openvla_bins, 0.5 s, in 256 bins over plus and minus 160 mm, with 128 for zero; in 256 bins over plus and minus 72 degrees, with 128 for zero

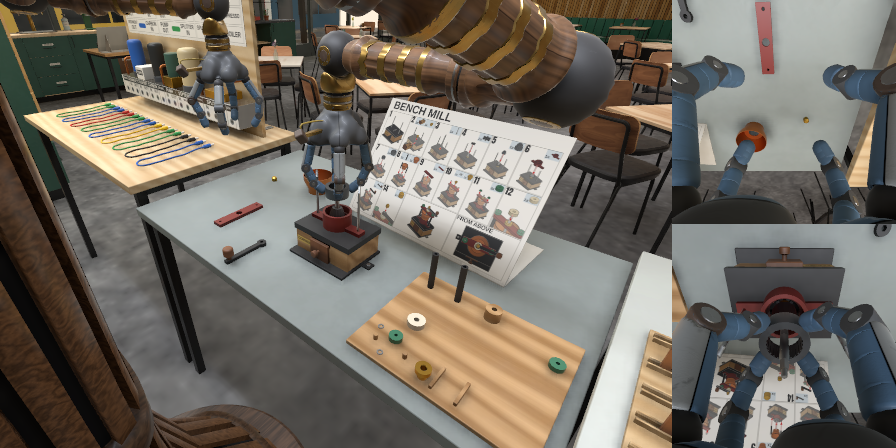R 3 -89 874, 0 86 52, -6 -52 85, 49, tips 0 -34 179, 35 0 179, 0 35 178, -34 0 178. L -295 -285 1038, 1 85 52, -100 3 -4, 115, tips 0 67 179, 67 0 179, 0 -67 179, -67 0 179. Base. Camera 1343, 0 -85 -52

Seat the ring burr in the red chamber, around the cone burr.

128 156 145 128 128 128 45 128 128 128 128 128 128 128 128 128 128 128 128 128 128 128 128 128 128 150 128 128 128 128 128 128 128 128 128 128 128 128 128 128 128
